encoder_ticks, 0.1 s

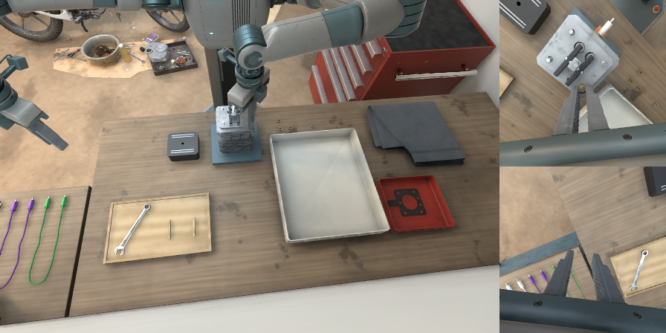R joints 126 67 -115 94 -76 97 -124, 559 -510 227, 0 0 -100, 52 85 0, 33. L joints 111 20 -99 109 -72 82 -44, 514 21 186, 0 0 -100, -76 65 0, 12. Torso joints 670. Base. Camera 973 -44 813, -43 7 -90, 12 99 2
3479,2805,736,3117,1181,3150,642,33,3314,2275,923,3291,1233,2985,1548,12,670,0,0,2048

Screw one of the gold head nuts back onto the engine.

3478,2805,736,3117,1180,3149,642,33,3294,2274,947,3285,1220,3008,1338,0,671,0,0,2048
